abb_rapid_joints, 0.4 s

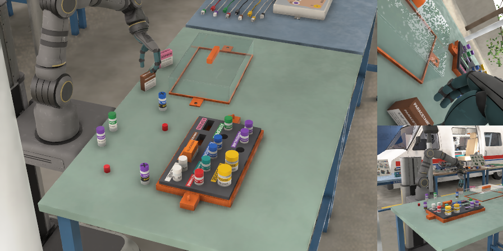R joints -87 11 -14 107 -34 81 99, 248 288 80, -9 -24 -97, 94 -35 0, 38, tips 12 14 105, 18 65 106, 3 65 105. Torso joints 465. Camera 1003 -1361 1120, -29 77 -58, 94 34 -1
MoveAbsJ [-86.9,10.6,-14.2,106.9,-33.8,81.4,98.8], vmax, fine, tool0;
g_MoveTo 38.4;
Set_thumb [12.2,13.8,104.6];
Set_index [18.2,65.0,105.8];
Set_middle [3.1,64.6,105.1];
Set_torso [465.0];

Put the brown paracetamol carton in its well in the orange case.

MoveAbsJ [-91.2,14.0,-19.1,109.1,-32.4,76.9,101.1], vmax, fine, tool0;
g_MoveTo 21.9;
Set_thumb [12.3,23.0,104.7];
Set_index [18.1,54.0,105.8];
Set_middle [3.1,56.3,105.1];
